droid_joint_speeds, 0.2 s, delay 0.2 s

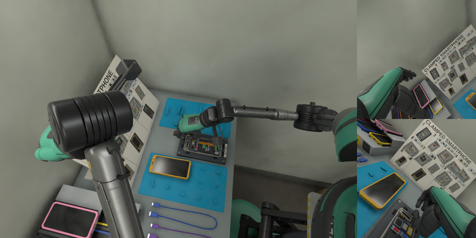R joints 9 41 -14 115 34 -64 13, 487 -229 908, 9 3 -100, 96 26 10, 0, tips 18 36 106, 18 57 107, 7 43 73, -10 40 65, -21 39 59. L joints 90 9 -46 70 39 -103 39, 603 40 1254, 0 0 -100, -100 0 0, 96, tips 15 12 123, 21 -106 124, 4 -106 125, -13 -107 122, -28 -104 102. Torso joints 322. Base. Camera 377 127 1617, 20 -51 -84, -94 -35 -1

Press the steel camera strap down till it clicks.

[0.20, 0.15, -0.12, -0.24, 0.74, 0.04, -0.87, 1.00, -0.005, 0.005, 0.001, 0.000, -0.005, -0.002, -0.005, 0.005, -0.001, -0.005, -0.001, -0.003, -0.002, 0.000, 0.003, 0.00, 0.00, 0.00, -0.01, 0.00, 0.00, 0.00, 0.00, 0.000, 0.000, 0.000, 0.000, 0.000, 0.000, 0.000, 0.000, 0.000, 0.000, 0.000, 0.000, 0.000, 0.000, 0.000, 0.000, 0.000, 0.000, 0.00]
